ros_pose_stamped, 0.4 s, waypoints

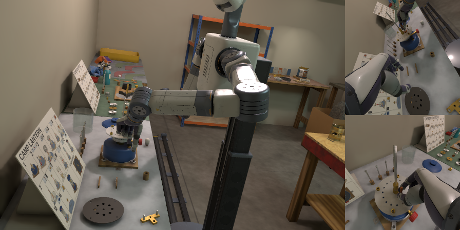R 451 2 995, 45 27 -85, 50 -87 -1, 0, tips 14 37 124, 18 52 125, 7 45 63, -10 43 56, -22 42 51. L 446 346 1063, 0 0 -100, -25 97 0, 28, tips 15 -17 124, 15 -76 125, 6 -43 74, -10 -40 66, -22 -39 59. Base. Camera 513 1325 1538, -19 -92 -33, -98 14 15
right_pose: {position: {x: 0.4507, y: 0.0017, z: 0.9950}, orientation: {x: -0.930, y: -0.249, z: -0.262, w: 0.073}}
right_gripper: {position: 0.0000}
right_thumb: {thumb_x: 0.0142, thumb_y: 0.0370, thumb_z: 0.1239}
right_index: {index_x: 0.0182, index_y: 0.0519, index_z: 0.1253}
right_middle: {middle_x: 0.0066, middle_y: 0.0447, middle_z: 0.0632}
right_ring: {ring_x: -0.0103, ring_y: 0.0430, ring_z: 0.0562}
right_little: {little_x: -0.0218, little_y: 0.0417, little_z: 0.0507}
left_pose: {position: {x: 0.4458, y: 0.3461, z: 1.0625}, orientation: {x: 0.127, y: -0.992, z: -0.001, w: 0.000}}
left_gripper: {position: 0.0277}
left_thumb: {thumb_x: 0.0153, thumb_y: -0.0172, thumb_z: 0.1241}
left_index: {index_x: 0.0153, index_y: -0.0764, index_z: 0.1254}
left_middle: {middle_x: 0.0060, middle_y: -0.0434, middle_z: 0.0741}
left_ring: {ring_x: -0.0100, ring_y: -0.0404, ring_z: 0.0661}
left_little: {little_x: -0.0218, little_y: -0.0390, little_z: 0.0591}
base: {forward: 0.0000, left: 0.0000, turn_left: 0.000}

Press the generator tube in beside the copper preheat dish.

right_pose: {position: {x: 0.4495, y: 0.0011, z: 0.9976}, orientation: {x: -0.929, y: -0.248, z: -0.263, w: 0.073}}
right_gripper: {position: 0.0007}
right_thumb: {thumb_x: 0.0141, thumb_y: 0.0329, thumb_z: 0.1241}
right_index: {index_x: 0.0169, index_y: 0.0562, index_z: 0.1253}
right_middle: {middle_x: 0.0066, middle_y: 0.0447, middle_z: 0.0631}
right_ring: {ring_x: -0.0106, ring_y: 0.0424, ring_z: 0.0559}
right_little: {little_x: -0.0215, little_y: 0.0416, little_z: 0.0506}
left_pose: {position: {x: 0.4451, y: 0.3460, z: 1.0625}, orientation: {x: 0.127, y: -0.992, z: -0.001, w: 0.000}}
left_thumb: {thumb_x: 0.0154, thumb_y: -0.0171, thumb_z: 0.1241}
left_index: {index_x: 0.0153, index_y: -0.0761, index_z: 0.1253}
left_middle: {middle_x: 0.0058, middle_y: -0.0435, middle_z: 0.0738}
left_ring: {ring_x: -0.0100, ring_y: -0.0402, ring_z: 0.0656}
left_little: {little_x: -0.0213, little_y: -0.0392, little_z: 0.0589}
base: {forward: 0.0000, left: -0.0001, turn_left: 0.000}
